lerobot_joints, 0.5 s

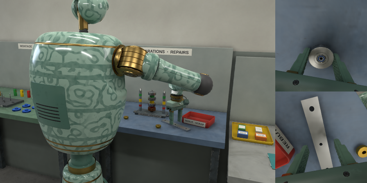R joints 67 47 -81 94 99 -95 6, 474 -265 882, 0 0 -100, -94 34 0, 56. L joints 63 26 -64 63 91 -102 -18, 566 222 863, 1 -1 -100, 99 15 1, 49. Torso joints 377. Base. Camera -737 -712 1372, 84 48 -25, 50 -87 1
{"right_j1.pos": 67.3, "right_j2.pos": 47.3, "right_j3.pos": -81.1, "right_j4.pos": 93.9, "right_j5.pos": 99.0, "right_j6.pos": -95.2, "right_j7.pos": 5.7, "right_grip.pos": 51, "left_j1.pos": 62.6, "left_j2.pos": 25.5, "left_j3.pos": -64.1, "left_j4.pos": 62.6, "left_j5.pos": 91.3, "left_j6.pos": -101.8, "left_j7.pos": -18.2, "left_grip.pos": 45, "t1.pos": 376.6, "forward.pos": 0.0, "left.pos": 0.0, "turn_left.pos": 0.0}

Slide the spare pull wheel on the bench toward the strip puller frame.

{"right_j1.pos": 70.0, "right_j2.pos": 48.4, "right_j3.pos": -80.9, "right_j4.pos": 96.2, "right_j5.pos": 102.6, "right_j6.pos": -98.6, "right_j7.pos": 7.9, "right_grip.pos": 51, "left_j1.pos": 62.6, "left_j2.pos": 25.5, "left_j3.pos": -64.1, "left_j4.pos": 62.8, "left_j5.pos": 91.2, "left_j6.pos": -101.8, "left_j7.pos": -18.1, "left_grip.pos": 36, "t1.pos": 376.6, "forward.pos": -0.1, "left.pos": 0.1, "turn_left.pos": 0.0}
